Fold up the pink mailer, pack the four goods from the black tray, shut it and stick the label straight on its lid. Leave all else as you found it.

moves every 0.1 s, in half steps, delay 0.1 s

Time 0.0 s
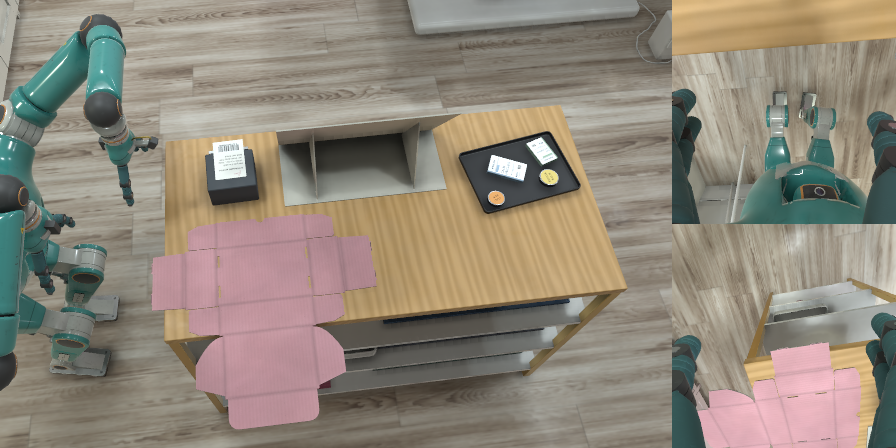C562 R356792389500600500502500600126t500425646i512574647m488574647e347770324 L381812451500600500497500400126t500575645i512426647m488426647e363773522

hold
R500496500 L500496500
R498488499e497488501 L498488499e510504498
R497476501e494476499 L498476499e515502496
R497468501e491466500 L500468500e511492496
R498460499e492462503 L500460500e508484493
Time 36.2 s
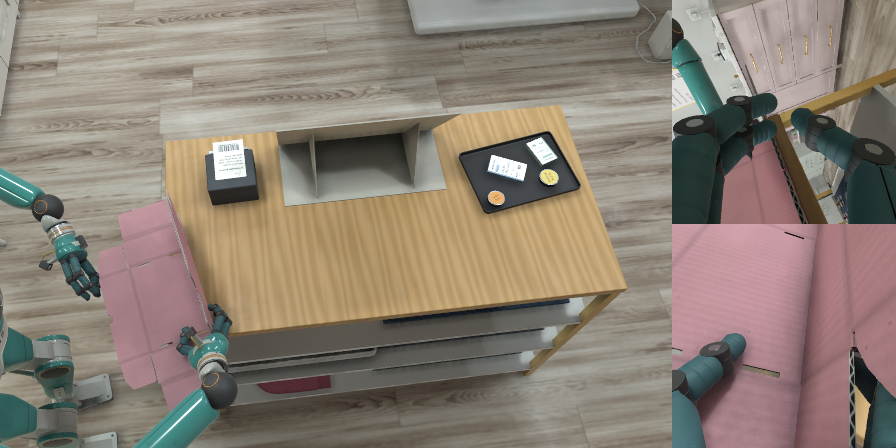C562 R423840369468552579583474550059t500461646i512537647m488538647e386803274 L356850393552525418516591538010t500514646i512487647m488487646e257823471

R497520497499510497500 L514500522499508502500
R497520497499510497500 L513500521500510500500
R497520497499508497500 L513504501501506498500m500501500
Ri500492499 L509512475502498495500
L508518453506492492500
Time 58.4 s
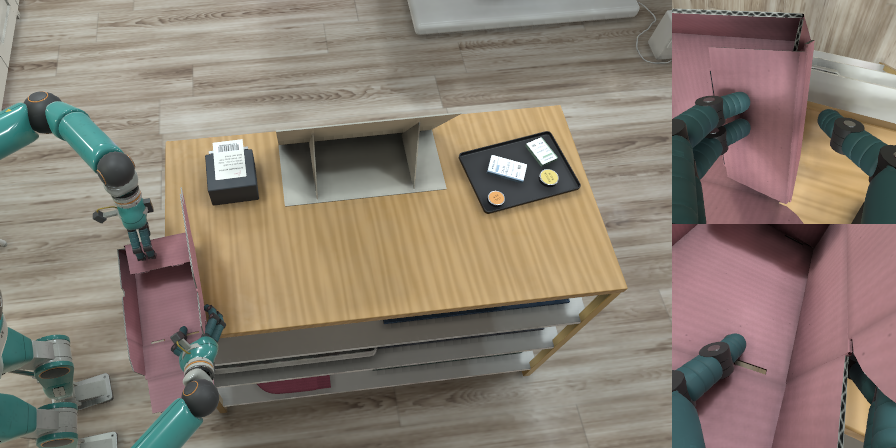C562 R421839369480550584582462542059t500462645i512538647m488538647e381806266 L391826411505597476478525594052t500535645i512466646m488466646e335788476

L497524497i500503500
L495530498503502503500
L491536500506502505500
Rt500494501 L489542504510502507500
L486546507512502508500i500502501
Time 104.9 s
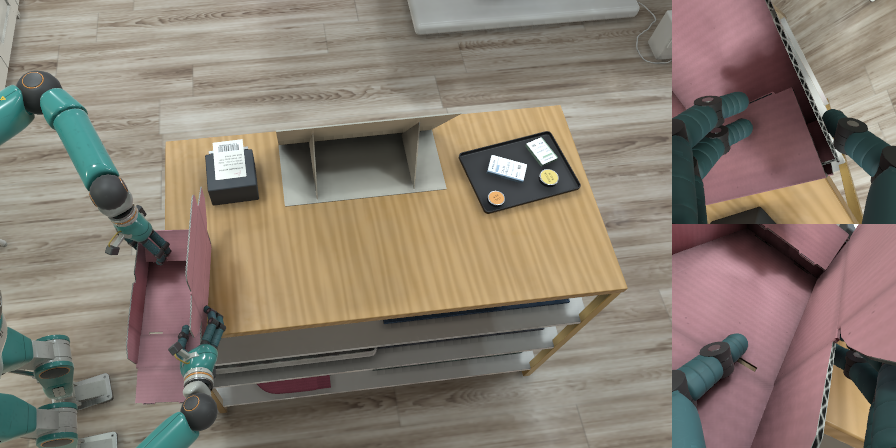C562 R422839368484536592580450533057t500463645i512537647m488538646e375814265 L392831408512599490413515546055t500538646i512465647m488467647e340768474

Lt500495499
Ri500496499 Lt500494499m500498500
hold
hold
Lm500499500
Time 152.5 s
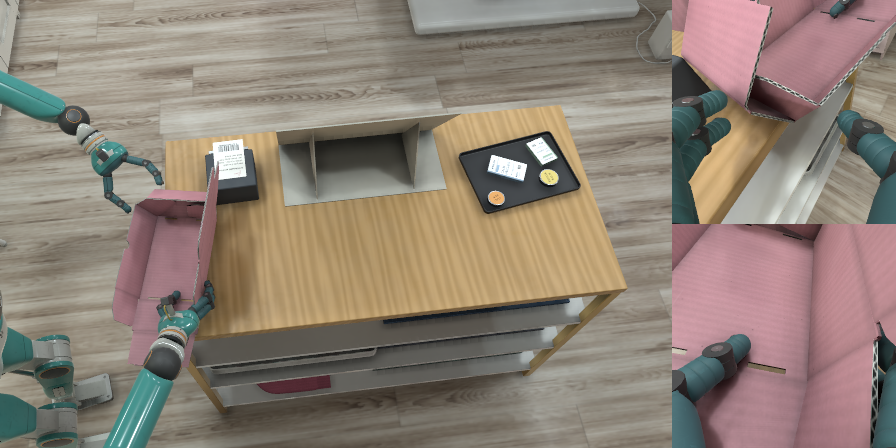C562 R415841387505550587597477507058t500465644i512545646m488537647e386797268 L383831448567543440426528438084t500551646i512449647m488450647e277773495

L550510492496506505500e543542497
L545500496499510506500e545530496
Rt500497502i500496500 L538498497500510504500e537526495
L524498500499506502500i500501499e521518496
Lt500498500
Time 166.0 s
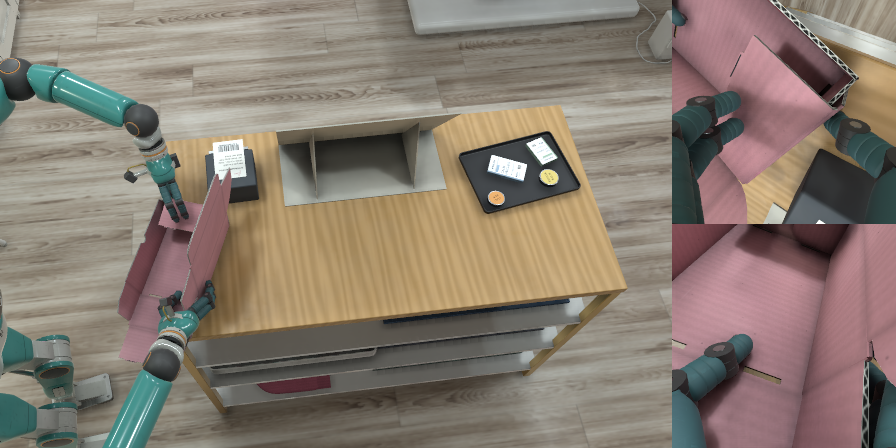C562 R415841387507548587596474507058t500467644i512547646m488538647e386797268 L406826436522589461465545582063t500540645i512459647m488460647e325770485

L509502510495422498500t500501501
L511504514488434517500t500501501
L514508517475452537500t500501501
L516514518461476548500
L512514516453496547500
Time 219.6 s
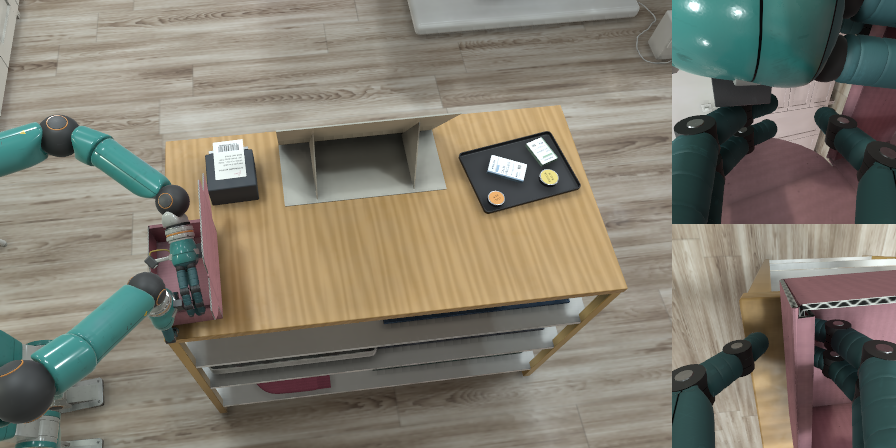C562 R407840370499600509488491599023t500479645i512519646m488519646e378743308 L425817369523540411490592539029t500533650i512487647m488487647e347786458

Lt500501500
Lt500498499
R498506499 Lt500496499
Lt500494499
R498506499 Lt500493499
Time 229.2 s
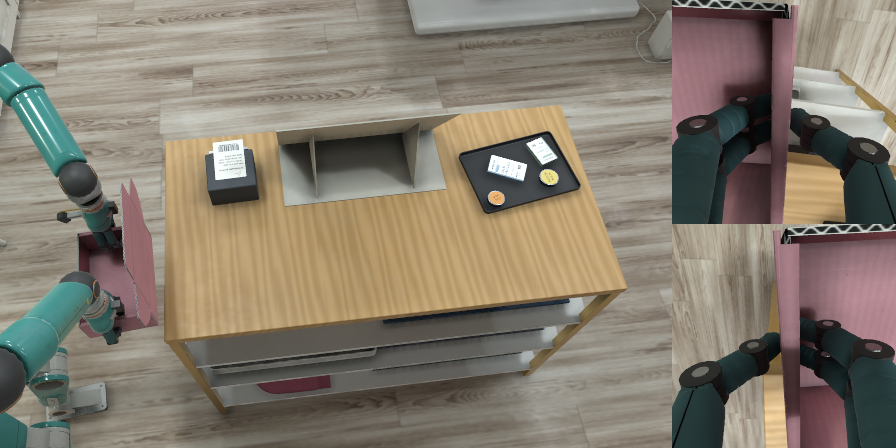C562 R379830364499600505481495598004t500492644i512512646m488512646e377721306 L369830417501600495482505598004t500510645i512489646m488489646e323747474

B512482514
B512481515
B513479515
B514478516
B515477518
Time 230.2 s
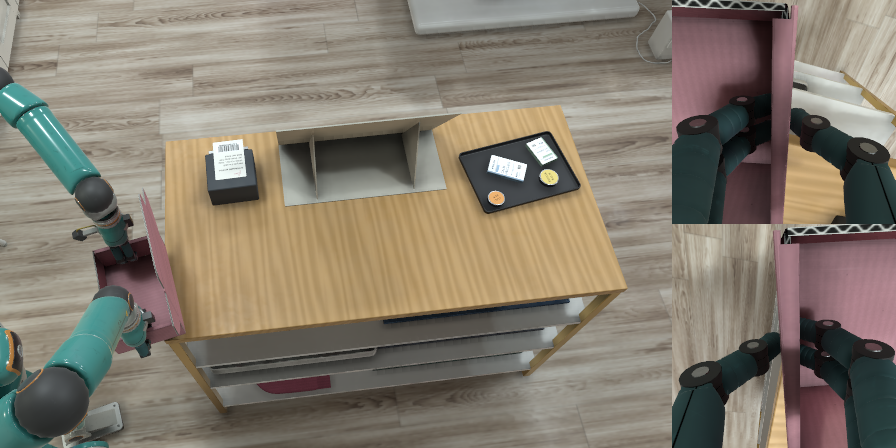C562 R396830356499600505469495595004t500492644i512512646m488512646e401721298 L380830408501600495470505595004t500510645i512489646m488489646e327747458

B519470522
B520470523
B521469524
B521468525
B522467526
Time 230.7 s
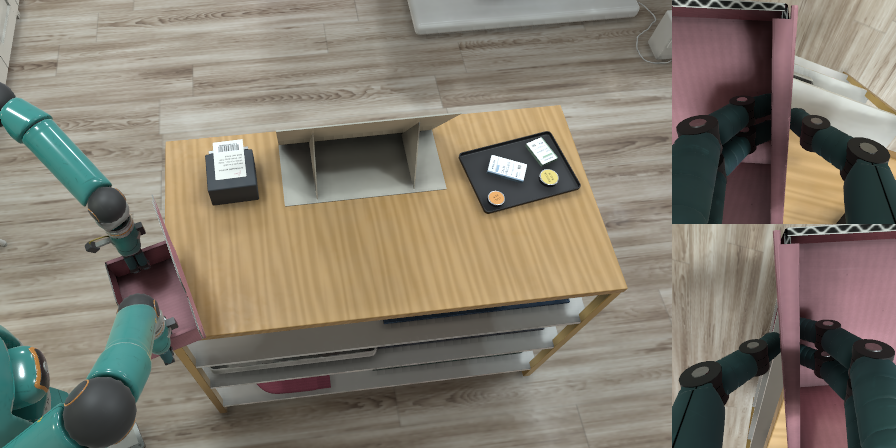C562 R409830352498600505461495592004t500492644i512512646m488512646e419721295 L388830402502600495461505592004t500510645i512489646m488489646e331747448

B523466526
B523465526
B523464527
B524464528
B524463528
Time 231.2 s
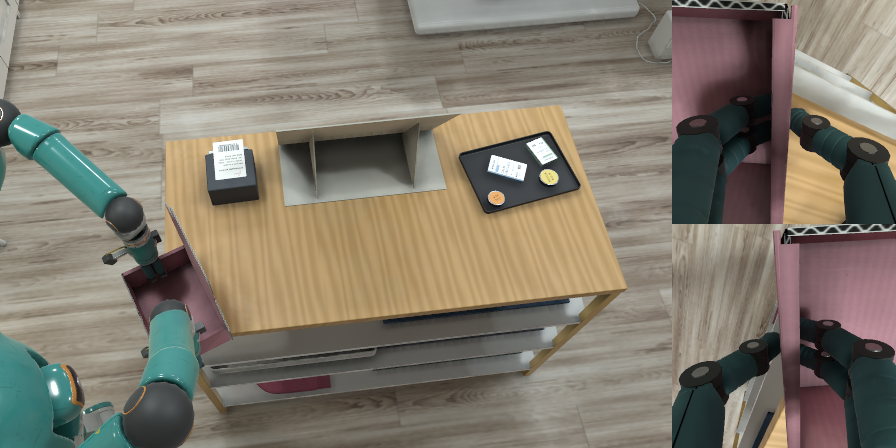C562 R423830349498600505452495588004t500492644i512512646m488512646e439721293 L397830397502600496452505588004t500510645i512489646m488489646e336747436

B524463528
B525462529
B526462530
B526461530
B526461530
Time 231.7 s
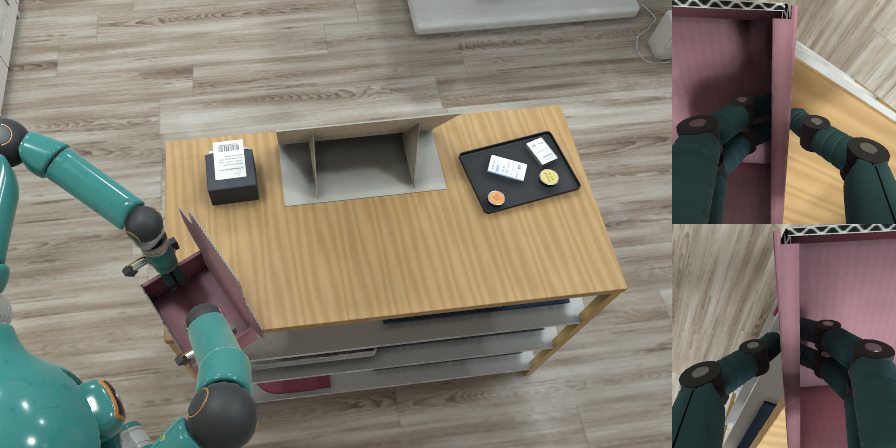C562 R439830347497600504443495582004t500492644i512512646m488512646e461721293 L408830392503600496443505582004t500510645i512489646m488489646e343747425

B526460530
B526460530
B527460531
B527460531
B527460531
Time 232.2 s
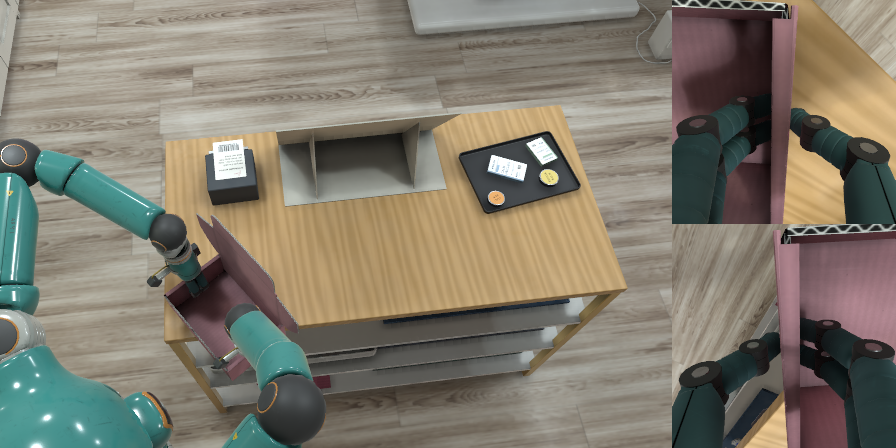C562 R457830347497600504434495575004t500492644i512512646m488512646e484721296 L421830388503600496434505575004t500510645i512489646m488489646e352747413

B527460531
B527460531
B527459531
B527459531
B526460531
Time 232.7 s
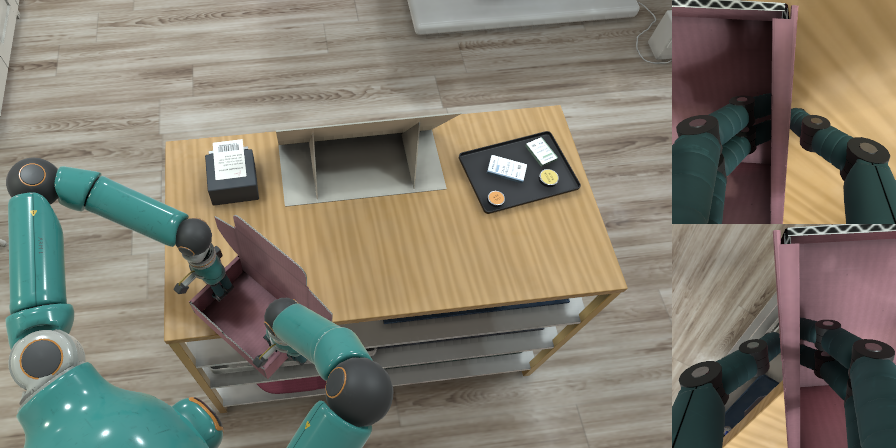C562 R474830349496600504425495566004t500492644i512512646m488512646e508721302 L434830385504600497426505567004t500510645i512489646m488489646e362747402

B526460531
B526460530
B527460530
B527461530
B526461530
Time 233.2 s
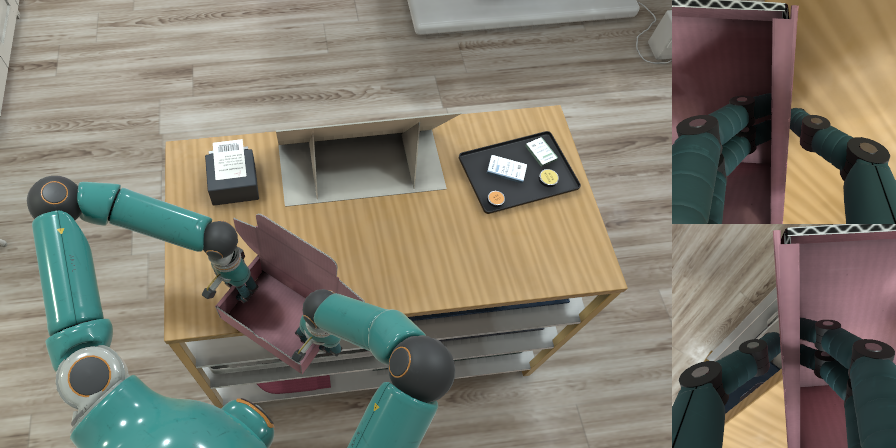C562 R491830353496600503418495557004t500492644i512512646m488512646e530721310 L447830384504600497418505557004t500510645i512489646m488489646e374747393

B525461530
B525462529
B525463529
B525463529
B524463528
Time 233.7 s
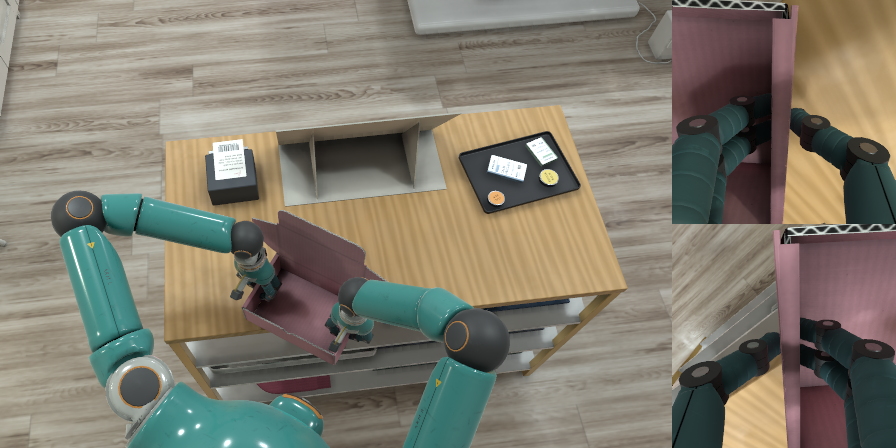C562 R507830359495600503412495547004t500492644i512512646m488512646e550721321 L459830385504600498412505548004t500510645i512489646m488489646e386747385

B523464527
B523465527
B523466526
Rt500517491m500484493 B522466526
B522467525
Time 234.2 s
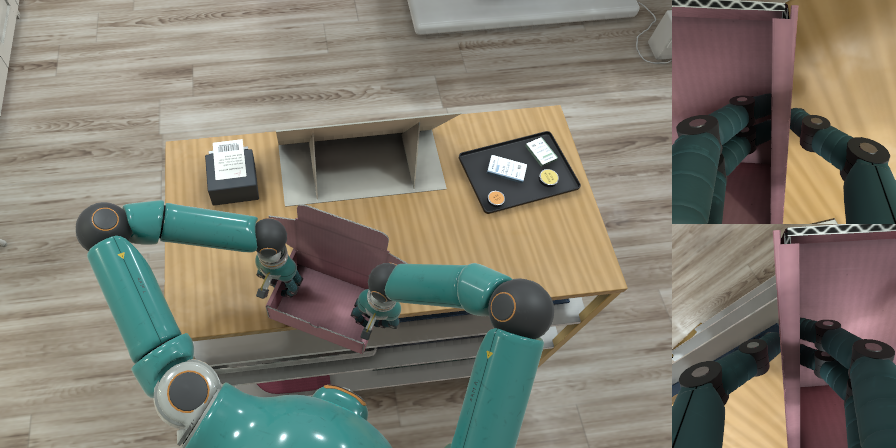C562 R521830366495600502408495538004t500492644i512512646m488512646e568721332 L470830387504600498408505538004t500510645i512489646m488489646e398747379

B521468524
B520469524
B520470523
B519471522
B518472521
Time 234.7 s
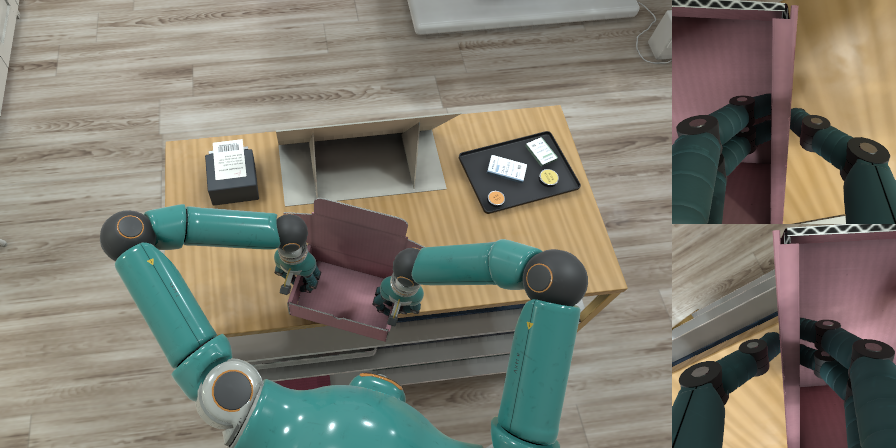C562 R532830373495600502405495529004t500491644i512512646m488512646e583721344 L480830389505600498405505530004t500510645i512489646m488489646e409747375

B518473521
B517474520
B516475519
B515476518
B515477517
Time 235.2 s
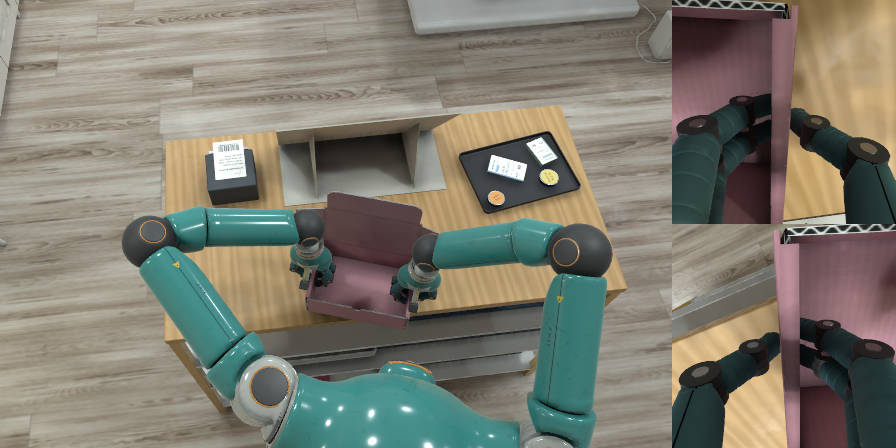C562 R542830380495600501403495522004t500491644i512512646m488512646e594721355 L489830392505600499403505522004t500510645i512489646m488489646e418747372

B514479516
B513480516
B512481515
B511482513
B510484512
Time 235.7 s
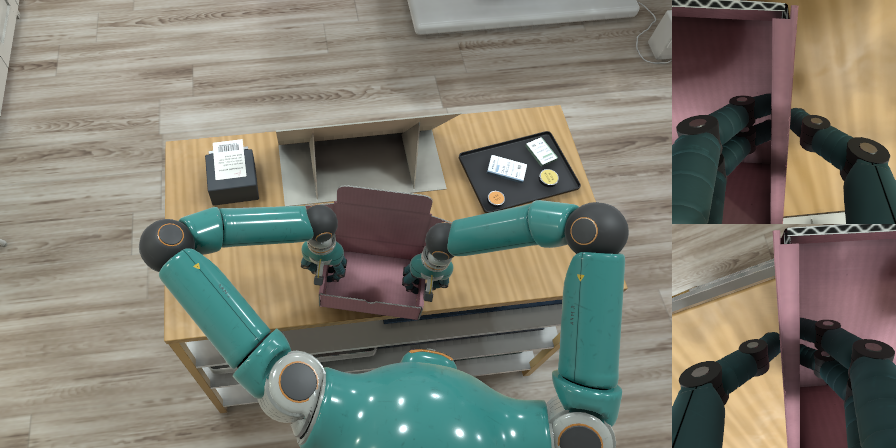C562 R549830386495600501401495516004t500491644i512512646m488512646e602721364 L495830395505600499401505516004t500510645i512489646m488489646e426747370

B510485511
B509486510
B508488509
B507490509
B506491508
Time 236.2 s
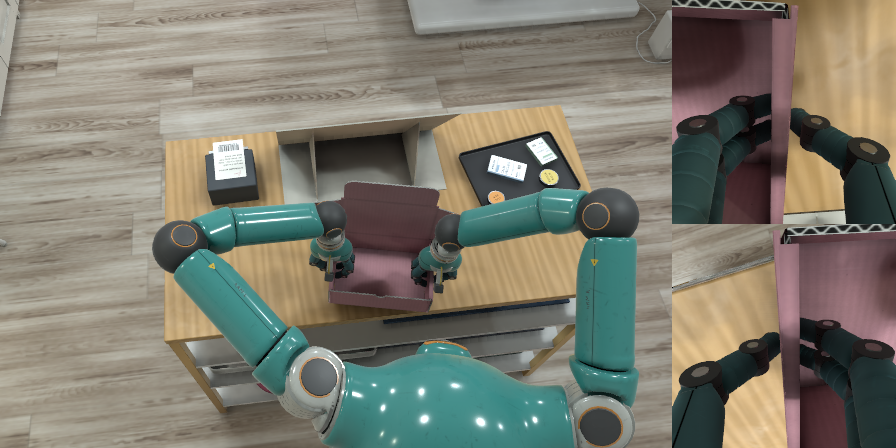C562 R553830390495600501401495512004t500491644i512512646m488512646e608721371 L499830397505600499401505512004t500510645i512489646m488489646e431747370

B505492506
B504493504
B503495504
B502496503
hold
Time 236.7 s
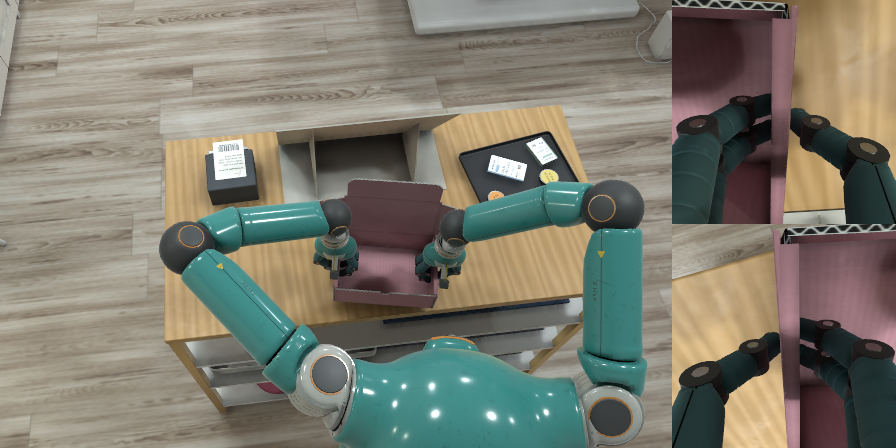C562 R556830393495600501401495510004t500491644i512512646m488512646e610721374 L501830398505600499401505510004t500510645i512489646m488489646e434747369

hold
B501499501
hold
B501498502
B502497502
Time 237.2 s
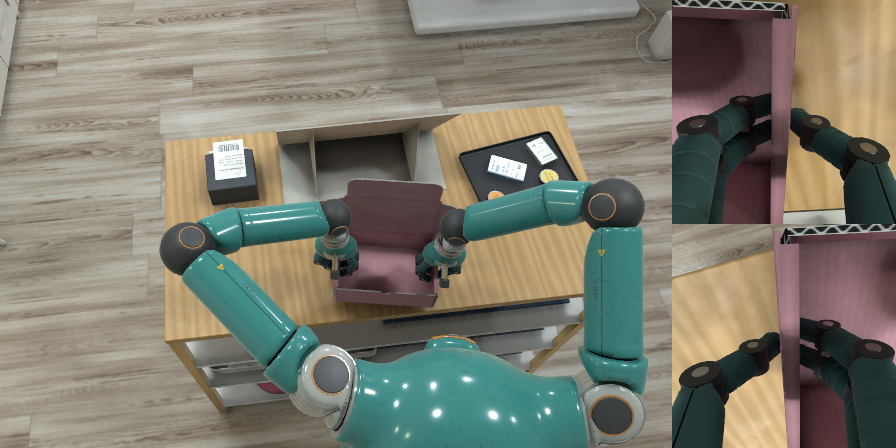C562 R556830393495600501401495509004t500491644i512512646m488512646e611721375 L501830398505600499401505510004t500510645i512489646m488489646e434747369

B503496503
B503496503
B503495504
B503494504
B504494504
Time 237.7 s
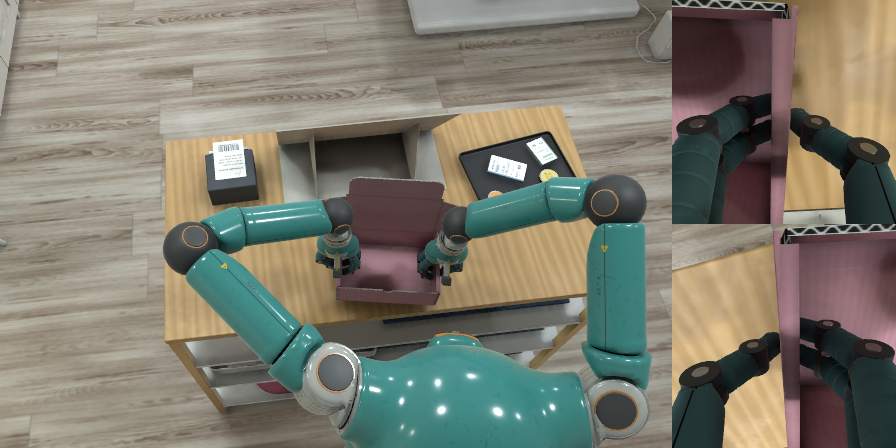C562 R557830394495600500400495508004t500491644i512512646m488512646e612721377 L503830399505600499400505508004t500510645i512489646m488489646e436747369

B504493505
B505493506
B505492506
B505492506
B505492506
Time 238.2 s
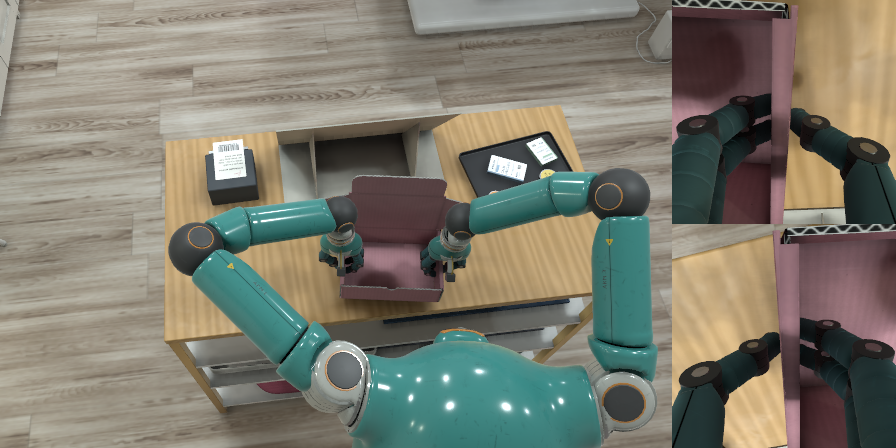C562 R559830396495600500400495506004t500491644i512512646m488512646e614721380 L504830400505600499400505506004t500510645i512489646m488489646e438747369

B505491507
B506491507
B506491507
B506491507
B506491507
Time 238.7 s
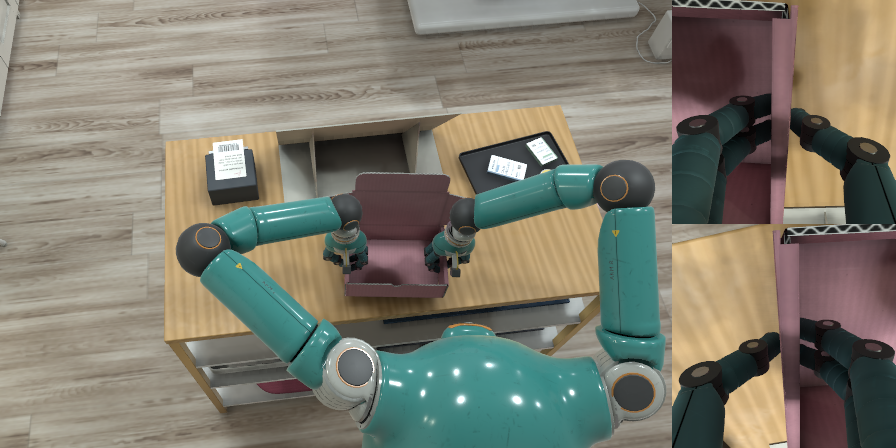C562 R561830399495600500400495504004t500491644i512512646m488512646e617721384 L507830401505600500400505504004t500510645i512489646m488489646e441747369

B506491506
B505491506
B505491507
B505492507
B505492506
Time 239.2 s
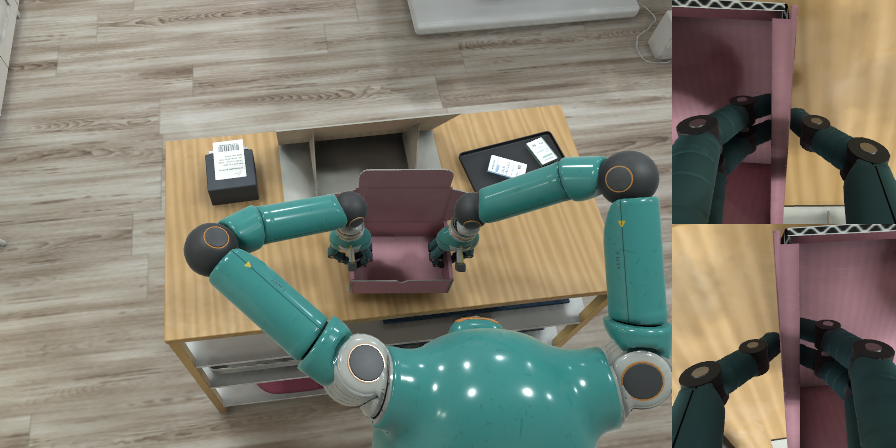C562 R564830402495600500400495501004t500491644i512512646m488512646e620721388 L509830403505600500400505501004t500510645i512489646m488489646e445747369

B505493505
B505493505
B504493505
B504494505
B503495504
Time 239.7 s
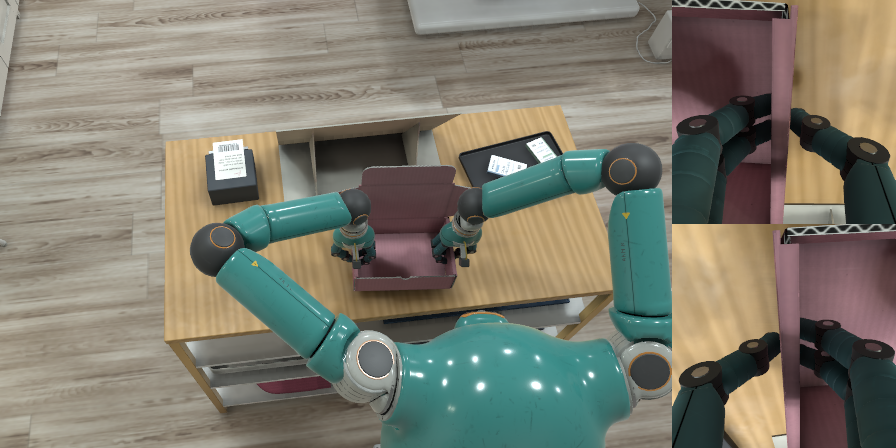C562 R566830405495600500400495499004t500491644i512512646m488512646e622721392 L511830404505600500400505499004t500510645i512489646m488489646e447747369

B503495503
B502496503
B502497503
B502498502
B501498501
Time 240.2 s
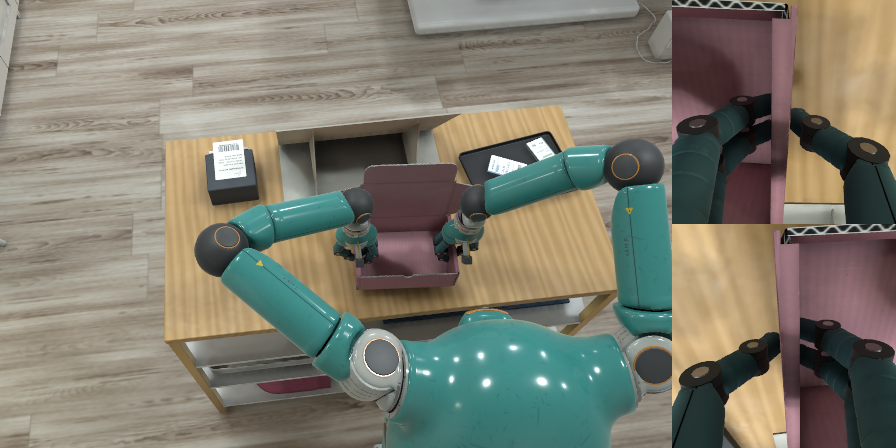C562 R567830406495600500400495498004t500491644i512512646m488512646e624721394 L513830405505600500400505498004t500510645i512489646m488489646e449747368

hold
hold
hold
hold
hold
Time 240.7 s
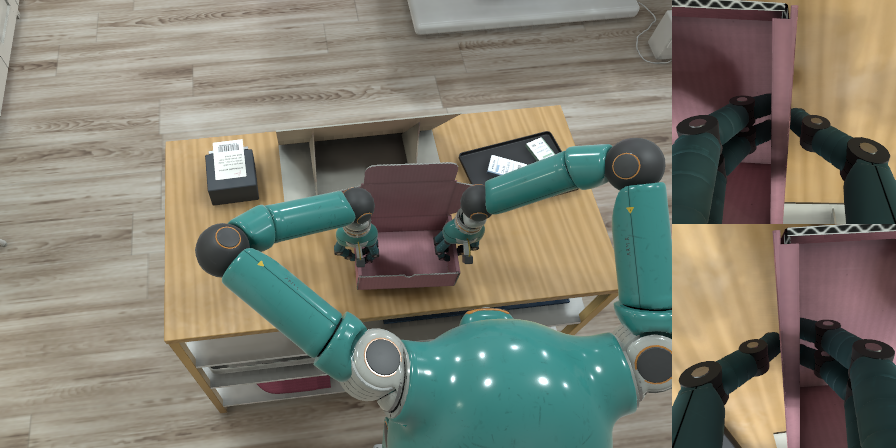C562 R567830406495600500400495497004t500491644i512512646m488512646e624721395 L513830405505600500400505498004t500510645i512489646m488489646e449747368

hold
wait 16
R502500501 L502500501 B500500501
R504500502500502500500 L503500503500502500500 B500499503
R506500501 L506500507 B500499506
R509500500500504500500 L509500509500504500500 B499498508
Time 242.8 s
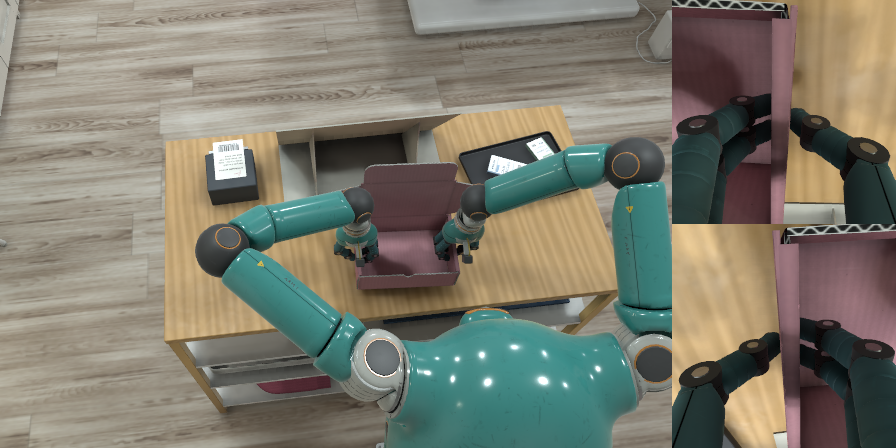C562 R567830406495600500400495498004t500491644i512512646m488512646e624721395 L513830405505600500400505498004t500510645i512489646m488489646e449747368

R510500502500504500500 L509500509500504500500 B499497510
R511498500500504500500 L510498511500506500500 B499497513
R514500502500506500500 L513498515500506500500 B500497515
R515500505500508500500 L515500515500506500500 B500497516
R515500505500508500500 L516500518500506500500 B499496518
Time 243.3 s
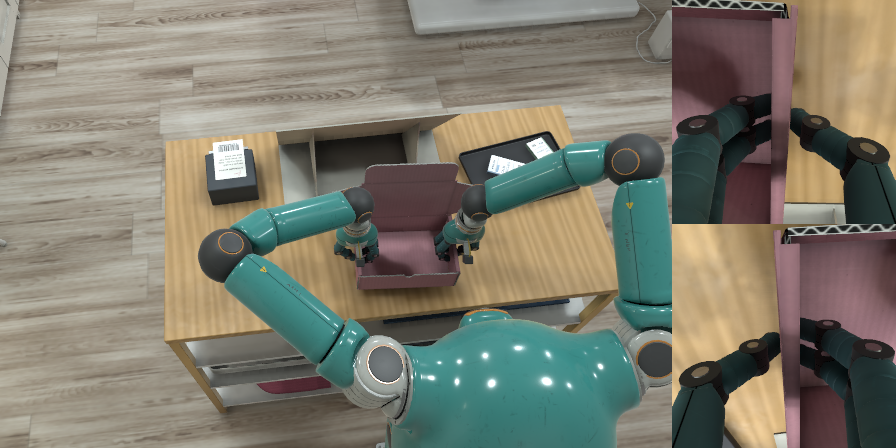C562 R567830406495600500400495498004t500491644i512512646m488512646e624721396 L513830405505600500400505498004t500510645i512489646m488489646e451747366

R519500502500508500500 L518500519500508500500 B499495520
R522498501500508500500 L520500518502510501500 B499495521
R520498505500508500500 L521500521502510501500 B499495521
R520500505500508500500 L521500522500508500500 B499495522
R521500503500510500500e505490494 L521500522500508500500 B499495523
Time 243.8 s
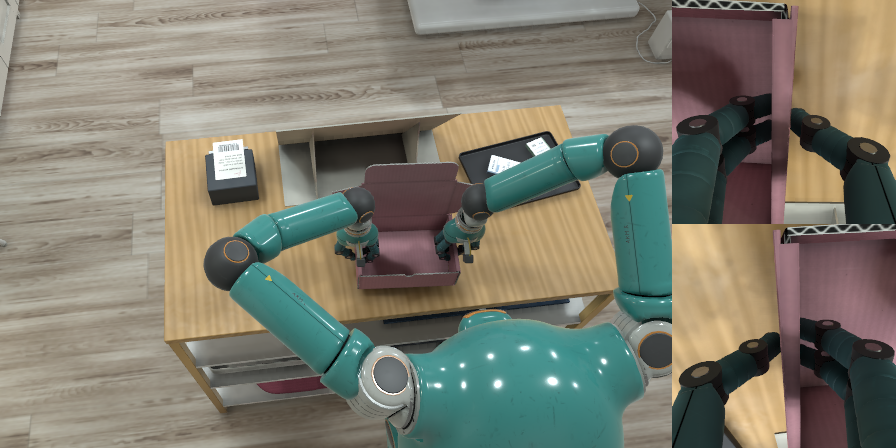C562 R568830406495600500400495498004t500491644i512512646m488512646e624720400 L513830405505600500400505498004t500510645i512489646m488489646e453748363

R523500504500510500500e506486492 L521500521500510500500 B498495524
R521500503500508500500e511492496 L521500521500510500500 B498495524
R521500503501508498500e513496499 L521500521500510500500 B499495523
R520498505501510498500e514492498 L521498522500510500500 B499495523
R520498505500510500500 L521500522500508500500 B499495522
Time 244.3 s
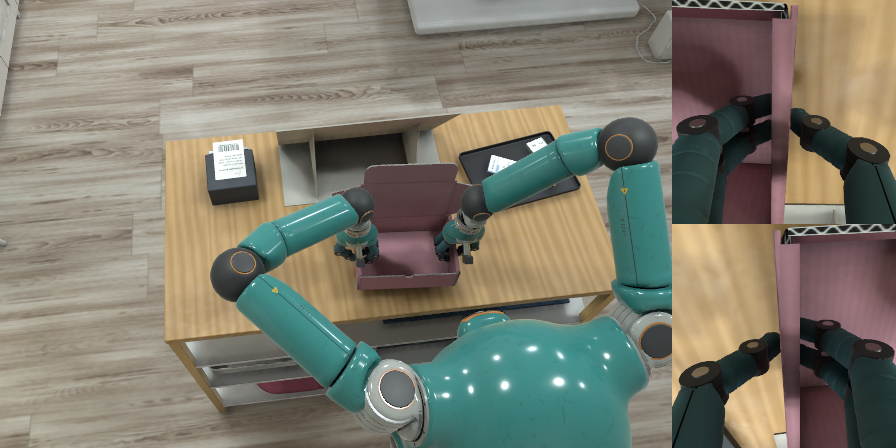C562 R567830406495600500400495497004t500491644i512512646m488512646e621717402 L513830405505600500400505498004t500510645i512489646m488489646e456749358

R521500503500508500500 L520500518500508500500 B499495521
R519500502500508500500 L519500517502508501500 B499495520
R516500503500508500500 L516500518502508501500 B499496519
R516500503500506500500 L515500515500508500500 B499496517
R514500502500506500500 L513500515500506500500 B499496515
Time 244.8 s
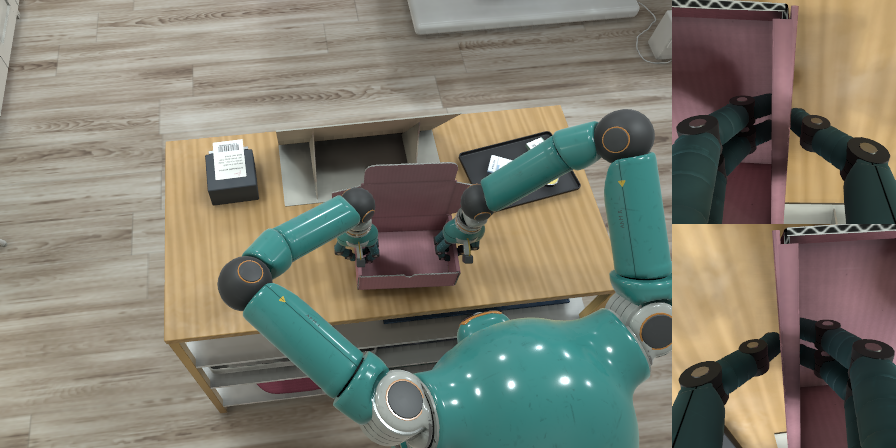C562 R567830406495600500400495498004t500491644i512512646m488512646e620716405 L513830405505600500400505498004t500510645i512489646m488489646e459750354

R513500501500506500500 L512500512500504500500 B499497513
R510500502500504500500 L510500511500504500500 B500498512
R507500503500504500500 L507500510500504500500 B500498510
R505500502 L506500507500504500500e507494508 B500498507
B500499504
